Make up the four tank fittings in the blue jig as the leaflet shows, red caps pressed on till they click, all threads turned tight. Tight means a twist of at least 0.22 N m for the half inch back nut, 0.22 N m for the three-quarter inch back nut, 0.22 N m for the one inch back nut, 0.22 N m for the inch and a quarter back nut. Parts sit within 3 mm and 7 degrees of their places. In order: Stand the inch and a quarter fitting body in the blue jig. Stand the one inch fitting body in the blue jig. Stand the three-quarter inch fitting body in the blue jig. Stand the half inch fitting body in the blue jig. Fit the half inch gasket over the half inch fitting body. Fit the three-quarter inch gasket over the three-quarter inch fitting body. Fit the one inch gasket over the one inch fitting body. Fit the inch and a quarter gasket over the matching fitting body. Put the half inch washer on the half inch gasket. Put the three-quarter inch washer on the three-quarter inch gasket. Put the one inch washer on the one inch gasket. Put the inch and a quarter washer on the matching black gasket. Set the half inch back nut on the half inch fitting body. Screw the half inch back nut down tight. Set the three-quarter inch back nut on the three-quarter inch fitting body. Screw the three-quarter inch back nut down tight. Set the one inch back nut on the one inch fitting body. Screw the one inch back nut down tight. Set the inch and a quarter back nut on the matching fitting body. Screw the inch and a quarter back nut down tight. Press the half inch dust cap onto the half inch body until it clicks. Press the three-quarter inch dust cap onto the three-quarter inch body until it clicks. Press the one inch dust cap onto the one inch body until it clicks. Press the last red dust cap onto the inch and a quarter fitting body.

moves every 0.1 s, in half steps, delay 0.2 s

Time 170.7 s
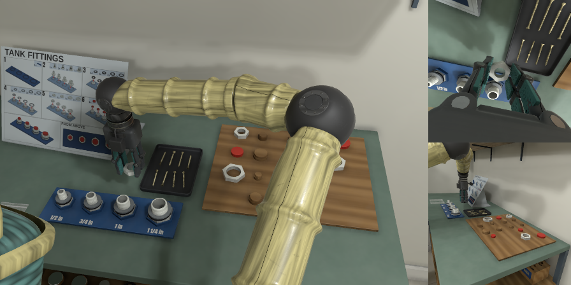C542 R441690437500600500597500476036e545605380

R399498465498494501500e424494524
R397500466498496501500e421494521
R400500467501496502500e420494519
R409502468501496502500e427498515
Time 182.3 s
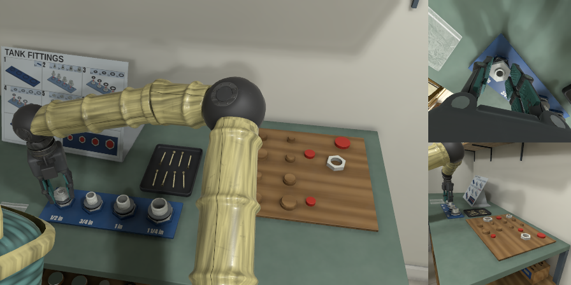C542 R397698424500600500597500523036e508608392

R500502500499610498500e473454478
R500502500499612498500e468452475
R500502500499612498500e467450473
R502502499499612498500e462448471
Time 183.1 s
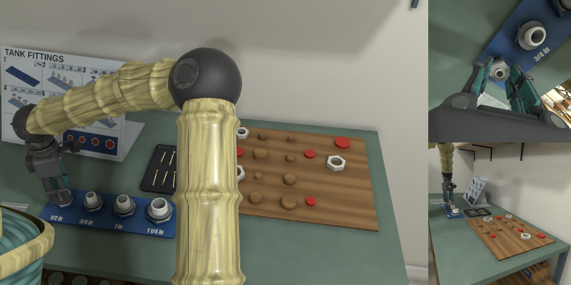C542 R397698424499600500514500401036e496587381

R501502497499522498500
hold
hold
R500500500500500500500
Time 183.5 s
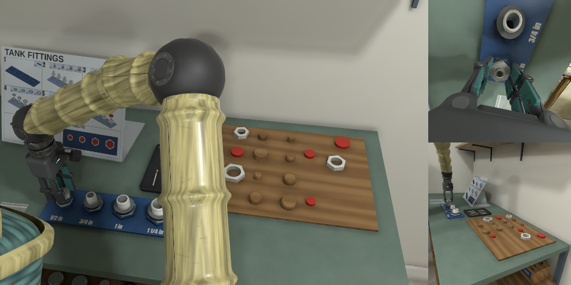C542 R397698424499600500474500403036e490580376

hold
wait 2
R500500500500500500512
hold
hold
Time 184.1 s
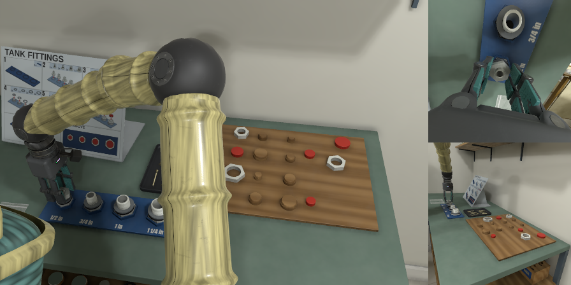C542 R397698424499600500474500404036e490580376

hold
R499500498500494500500
R501500497499456498500e516520516
R501502497499414498500e536540532
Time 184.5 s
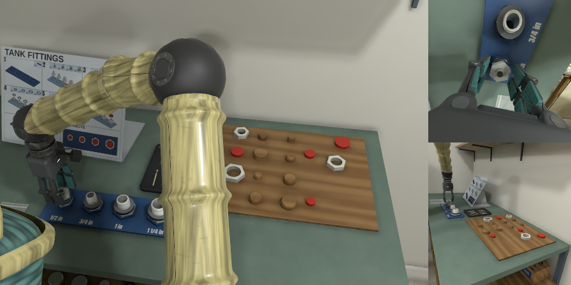C542 R397698425499600500474500404049e490580376

R503502501500392500500e547552537
R501500502500386500500e544554536
R500498500500386500500e539554533
R499500498500388500500e534552531
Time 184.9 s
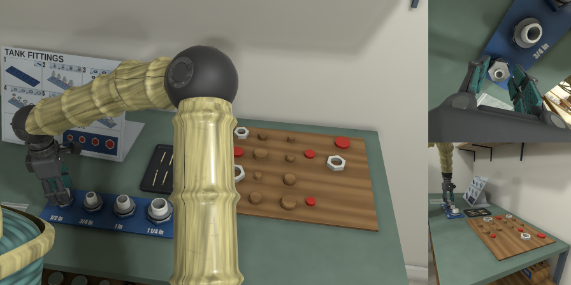C542 R397698424500600500527500404049e496587381

R500502500500390500500e531552528
R500500500500390500500e527550524
R498498501500390500500e525548523
R497498499500392500500e522546520
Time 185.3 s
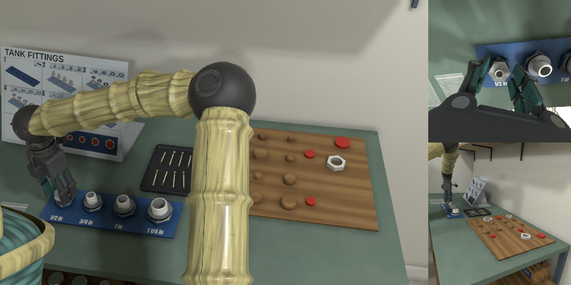C542 R398698424500600500590500456049e504599388

R499500498500394500500e517544519
R500502500500396500500e517544518
R501500502500396500500
R500500500500394500500e513538513
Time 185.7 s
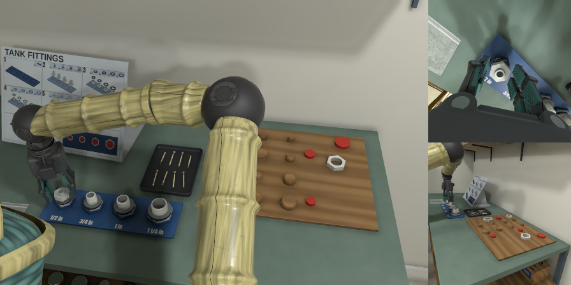C542 R397698424500600500594500535049e509609392

R499500498502394499500e513538513
R499500498500394500500e511540513
R500500500500394500500e508536512
R500500500500396500500e508534510
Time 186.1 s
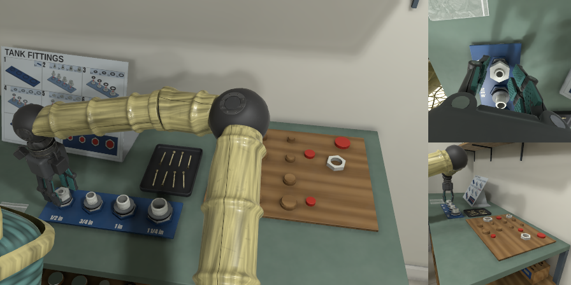C542 R397698424500600500541500591049e512617395

R500500500500396500500e505532509
R500500500502394499500e507532508
R498498501502394499500
R500500500500394500500e503528508
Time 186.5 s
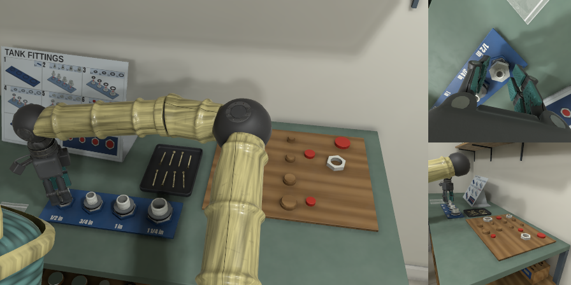C542 R398698424500600500464500593049e513625398

R500500500500394500500e505530507
R500502500500396500500e505532507
R500500500500396500500
R499498498500402500483e501518504
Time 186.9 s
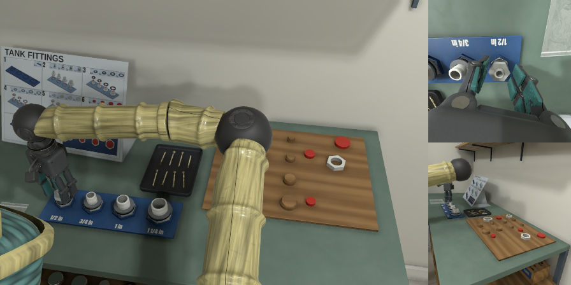C542 R397698424500600500408500539049e514631399

R499500498502438499500
R500500500502478499500
R498498501500496500500
hold
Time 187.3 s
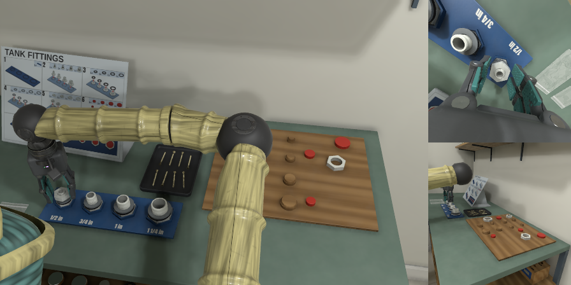C542 R398698424500600500403500475037e515635400

R500500500
hold
hold
R500500500500542500500e496494499
R500500500500586500500e495484498
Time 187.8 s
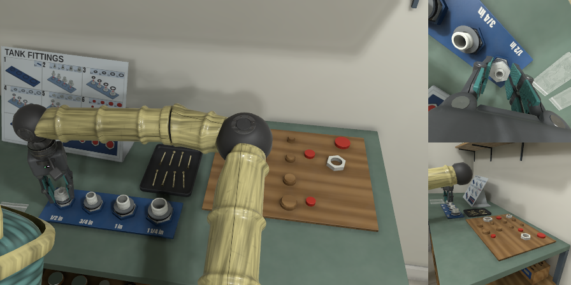C542 R397698424500600500404500473036e515635400

R498498501500602500500e496476495
R498498501500604500500e498476494
R498500501501606502500e498476494
R500500500503606501500e500474494
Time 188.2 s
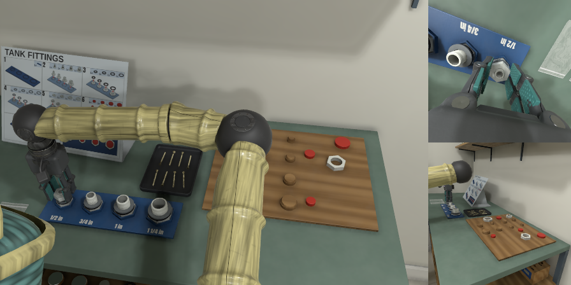C542 R398698424500600500403501523036e514632399

R500500500502606499500
R498500501500606500500e495468491
R498500501500606500500e495474493
R498500501501606502500
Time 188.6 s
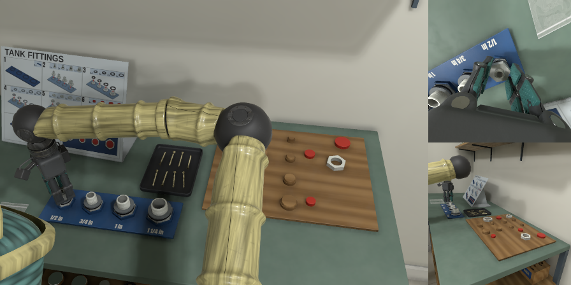C542 R398698424500600500448500586036e513626398

R500500500501606502500e494466489
R500500500502606499500e494468489
R500500500500604500500
R500500500500604500500e487462487
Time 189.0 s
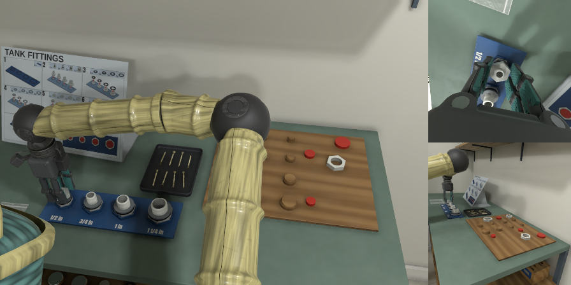C542 R397698424500600500525500597036e512619396

R500500500500606500500e485462486
R500500500500606500500e484460484
R500500500500606500500e481458483
R500500500499606498500e479456482
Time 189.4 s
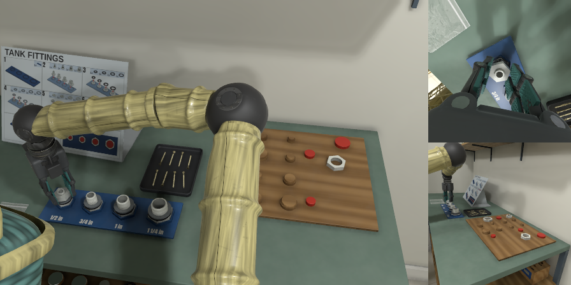C542 R397698424500600500586500551036e510611393

R500500500499608498500e476454481
R500500500500610500500e473452478
R499502498502610499500e470450474
R499502498499612498500e467450473
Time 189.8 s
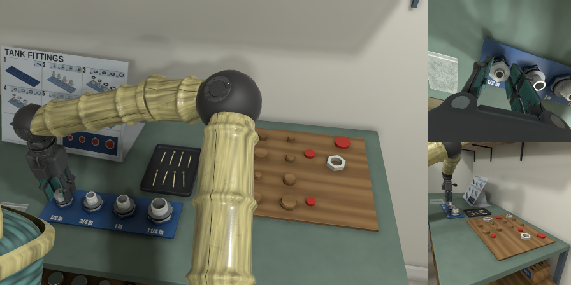C542 R397698424500600500596500473036e506602389

R500502500499614498500e462450471
R499502498499616498500e459448468
R499502498500616500500
R499502498500604500500e454452465
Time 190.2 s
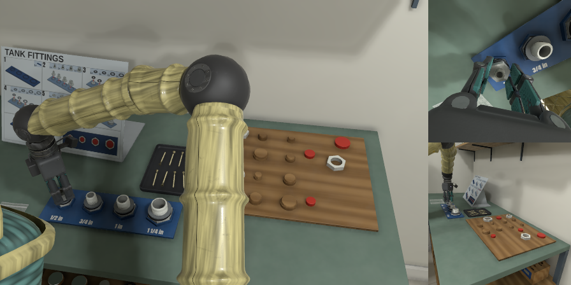C542 R397698424500600500544500410036e499591384

R500502500499562498500
R500502500499522498500
hold
hold
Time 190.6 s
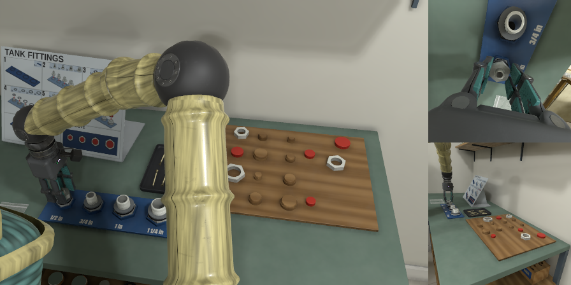C542 R397698424500600500476500403036e491582377

R501504497500498500512
R501506497500492500500e487490494
R500504500499460498500e493498498
R498498501499428498500
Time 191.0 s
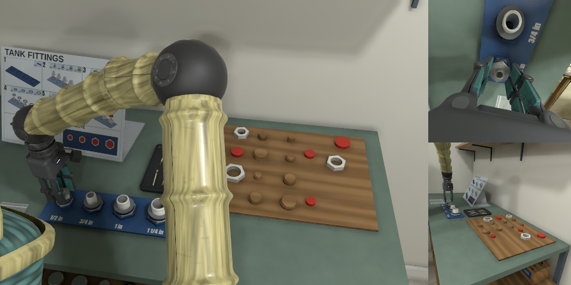C542 R397698424500600500474500404038e490581377

R500500500500408500500e538540531
R503498501500394500500
R500500500500388500500e545554537
R497500499500388500500e544558536
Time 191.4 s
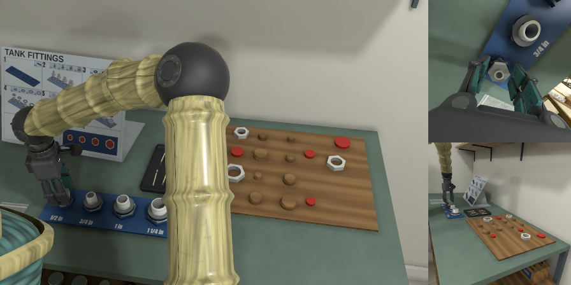C542 R397699424500600500520500402049e493584379

R500500500500390500500
R500498500500390500500e533552527
R497498499500390500500
R500502500500390500500e526552525
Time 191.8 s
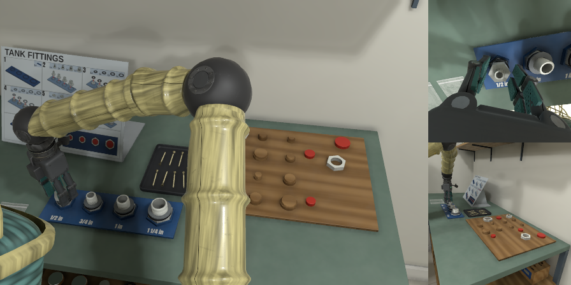C542 R398699424500600500586500449049e502595386

R500500500500390500500e523550524
R500500500499392498500e518548521
R500500500500394500500
R498500501500394500500e515540514
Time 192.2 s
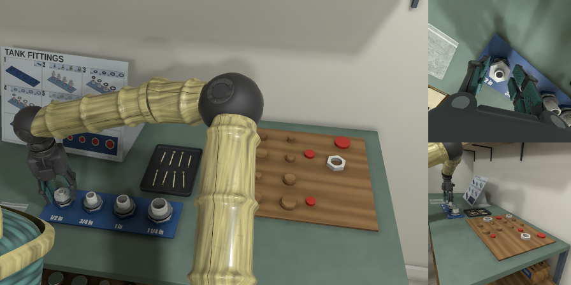C542 R398699424500600500596500529049e508606391

R500498500500394500500e513542514
R500500500500394500500e511540513
R500500500500394500500e508536512
R499500498502396499500e508532510
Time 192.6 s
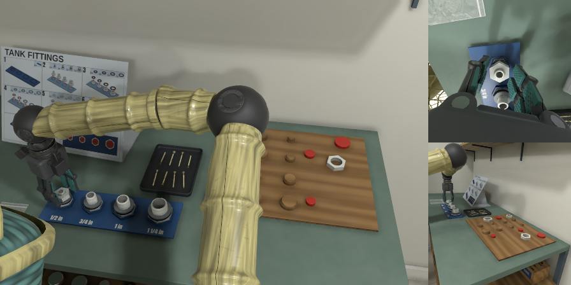C542 R398699424500600500546500589049e511615395

R500500500502396499500e508532510
R500500500500394500500e506536511
R500500500500394500500
R500500500500394500500e505528507
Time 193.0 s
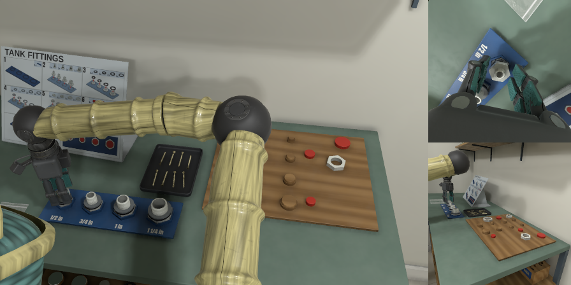C542 R398699424500600500469500595049e513623397

R499500498500394500500e503530508
R500502500500396500500e503530508
R500500500502396499500e500526506
R500500500502396499483e502526506
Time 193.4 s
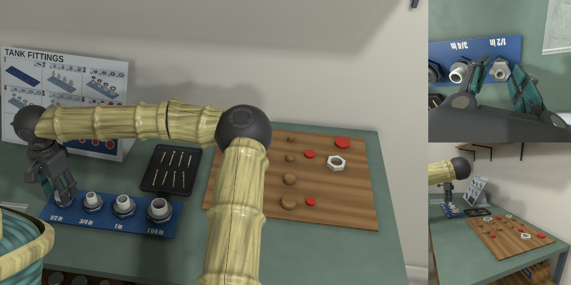C542 R398699424500600500410500544049e514629399

R497498499500426500500
R500500500500468500500
hold
hold
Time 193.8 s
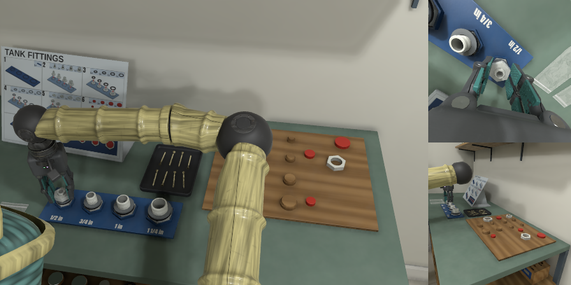C542 R397699424500600500403500477037e515634400

hold
R500500500499544498500e497494499
R500500500499588498500
R499500498500604500500e496476495
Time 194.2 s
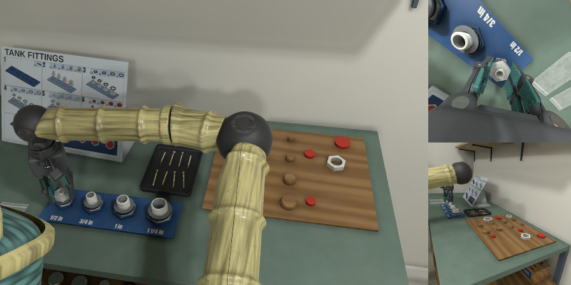C542 R398699424500600500403500477036e515634400

R499500498500606500500e496476495
R500500500500606500500e498476494
R500500500500606500500
R499500498500606500500e493468492
